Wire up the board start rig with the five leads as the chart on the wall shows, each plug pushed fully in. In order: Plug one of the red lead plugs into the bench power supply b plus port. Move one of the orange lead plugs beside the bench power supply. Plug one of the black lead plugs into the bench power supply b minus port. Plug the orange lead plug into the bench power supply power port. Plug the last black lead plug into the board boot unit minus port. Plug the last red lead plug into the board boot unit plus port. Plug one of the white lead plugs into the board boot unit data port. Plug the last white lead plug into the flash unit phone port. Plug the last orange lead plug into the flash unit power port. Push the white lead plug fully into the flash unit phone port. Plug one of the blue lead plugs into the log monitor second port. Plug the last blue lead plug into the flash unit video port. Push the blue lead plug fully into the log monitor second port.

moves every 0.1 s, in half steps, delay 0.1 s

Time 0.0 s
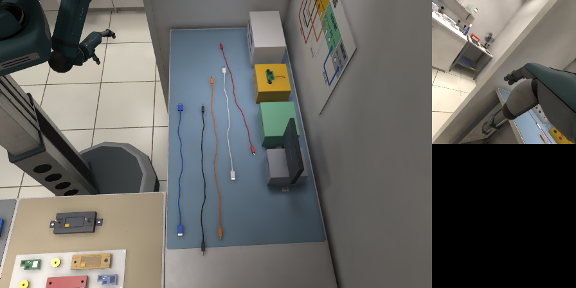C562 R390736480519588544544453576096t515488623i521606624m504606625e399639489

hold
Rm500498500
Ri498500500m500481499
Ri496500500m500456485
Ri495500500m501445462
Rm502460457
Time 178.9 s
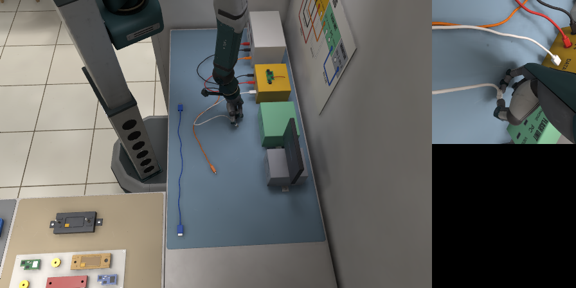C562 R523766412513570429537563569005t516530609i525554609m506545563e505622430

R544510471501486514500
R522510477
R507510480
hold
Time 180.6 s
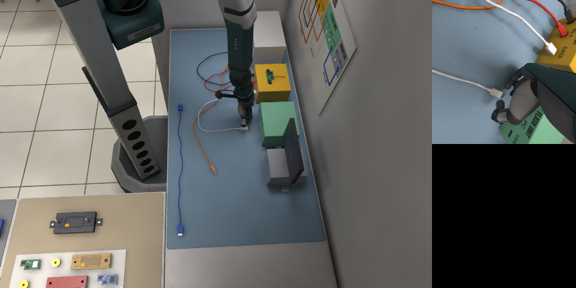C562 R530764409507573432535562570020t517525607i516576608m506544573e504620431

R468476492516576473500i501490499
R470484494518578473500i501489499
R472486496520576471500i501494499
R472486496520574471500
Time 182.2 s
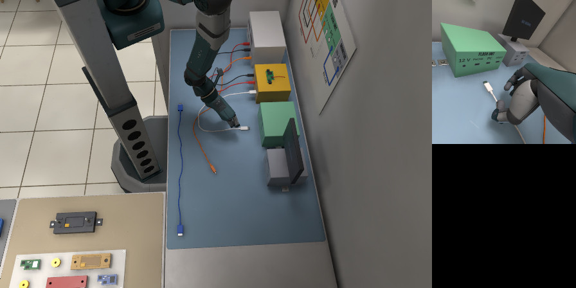C562 R516759411532594512552494415015t517525607i517568608m506544574e497626416

R514522505531540460500
R506510500515520479500
hold
hold
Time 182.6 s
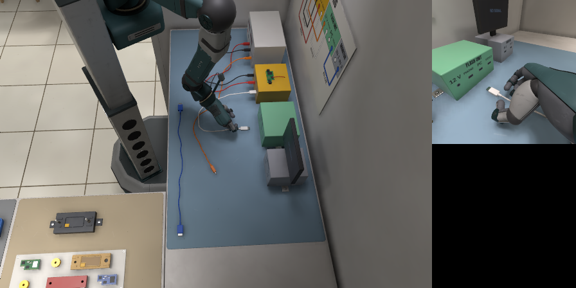C562 R520762413560578517524503403015t517525607i517568608m506544574e499638416

hold
R523516486496494506500t500502499i500498499
R540530475491488509500t501504498i501496498m500500498
R529530482t500501499i500499499m500500501
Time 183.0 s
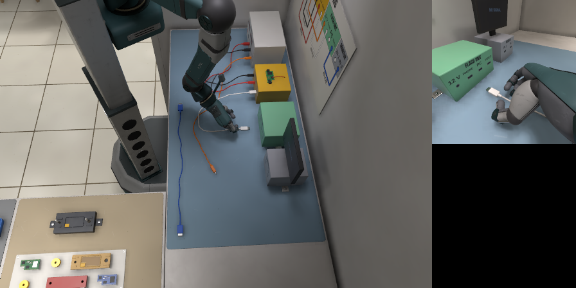C562 R522764411559579517525502403015t517526607i517567608m506544574e499639416

R508524495t500502499i500497499m500500499
R500520500t500499501i500501501m500500501
R500516498
R498510500
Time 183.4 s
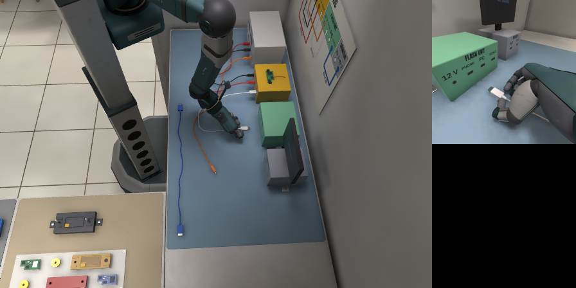C562 R526770409557581517529500404011t517528605i518565607m506544573e500643416

hold
hold
Rt500504501i500496501
hold
Rt500504500i500495500
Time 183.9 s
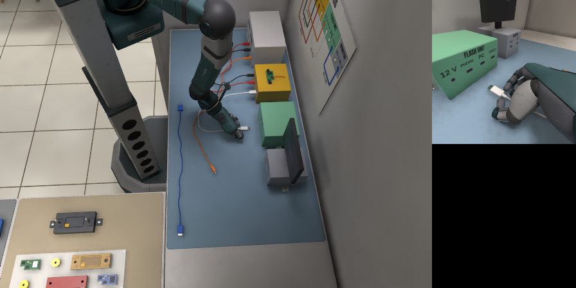C562 R526771409557581517529500404012t518528606i518566608m506544574e500644416

Rt500503500i501494500
hold
R500502500t500502500i501495500
Rt499497500i500495500
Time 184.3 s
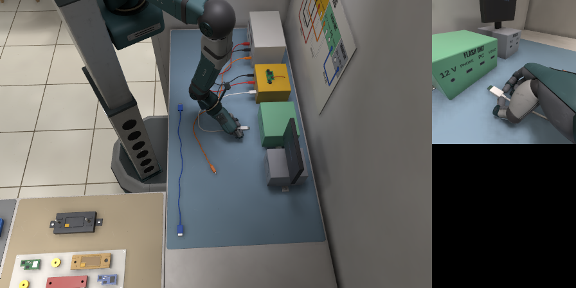C562 R525771409557581517529500404004t518532607i519560608m506544574e500644416

Rt500499499i500498499
Rt500502498i500497498m500500498
Rt500506497i500496497m500500497
Rm500500497
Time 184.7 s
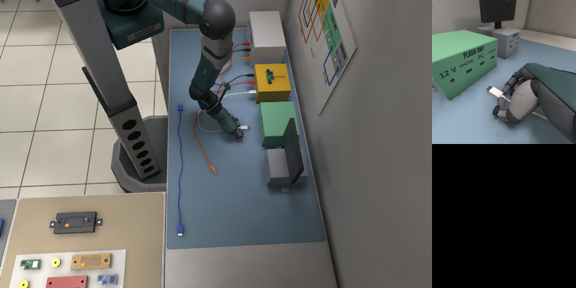C562 R526771409557581517529500404005t518531606i519558608m506544573e499644416

Rt500506497i501494497m500500497
Rm500500497
Rm500500497
Rm500500497
R500500500t500506497i501492497m500500497
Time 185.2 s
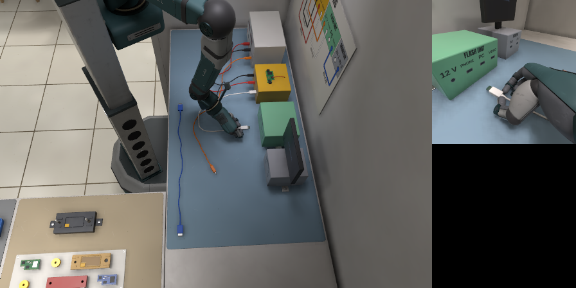C562 R526771409557581517529500404003t518533607i518558608m507544568e500644416

R500490500t501508495i502490495m500500497
R500478500m500500497
R508466505500498500500t500506497i501493496
R516464507500496500500t500503498i501495497m500501498
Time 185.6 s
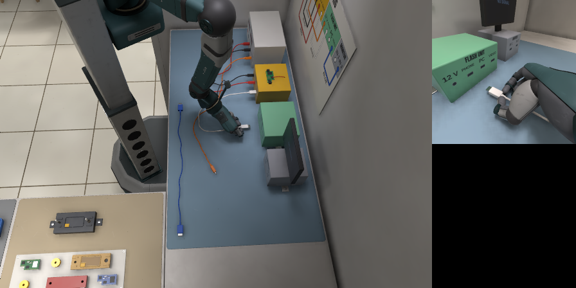C562 R526767409556581517529500404003t518533607i518558609m507544564e500641416

R523470512500494500500
R527478514500494498500
R519488509
hold
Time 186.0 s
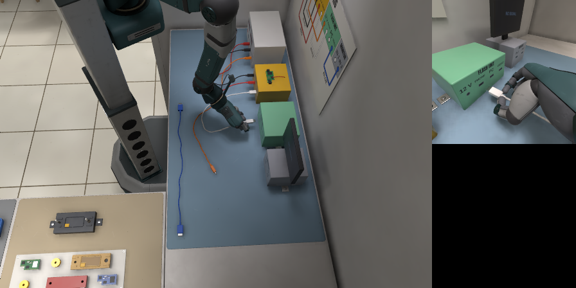C562 R531761411556580519532500405004t518533607i518558608m507545563e501634419

hold
hold
R510498501504500500500
R520496501506500502500
R522498500
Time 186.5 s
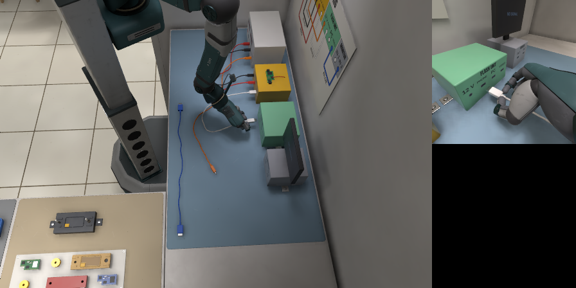C562 R532761411556580520532501405004t518533607i518558608m507545563e501634420

R516500499
hold
Ri501494497
Rt500505497i501493497
